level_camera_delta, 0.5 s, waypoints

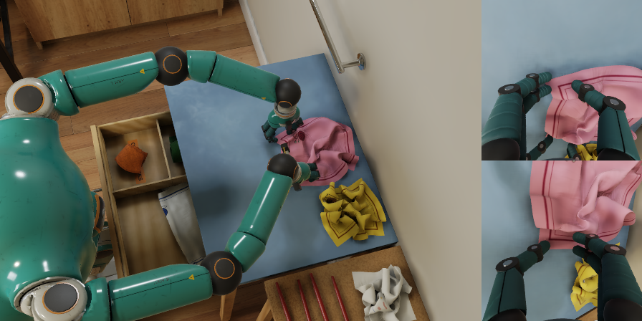R 237 1392 571, 34 91 26, 89 -40 23, 35, tips 0 -27 145, 12 25 147, -12 25 147. L 189 1401 716, 6 100 2, 95 -7 31, 30, tips 0 24 145, 12 -23 147, -12 -24 146. Base. Camera 2180, 4 91 41, 100 -5 0

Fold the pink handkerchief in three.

R474506480488489510505t500495501i500499500m500499500 L482502499499509501503t500500500i500500500m500496501 B500500500
